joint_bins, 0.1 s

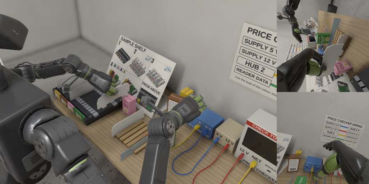R joints -13 61 23 130 -145 46 -119, 482 -369 263, 64 26 -73, 76 -35 54, 96, tips 15 -12 123, 21 106 124, 4 106 125, -13 107 122, -28 104 102. L joints 53 32 -57 119 51 -60 -43, 473 -11 181, 71 -13 -70, 19 98 1, 0, tips 15 -41 124, 24 -54 125, 6 -53 125, -10 -43 56, -22 -42 51. Torso joints 472. Base. Camera -190 -676 887, 63 49 -61, 62 -79 0

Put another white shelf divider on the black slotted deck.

128 128 128 128 128 128 128 255 128 128 128 128 128 128 128 128 128 128 128 128 128 128 128 123 143 132 128 143 140 114 0 128 128 128 128 128 128 128 128 128 128 128 128 128 128 128 128 128 128 128
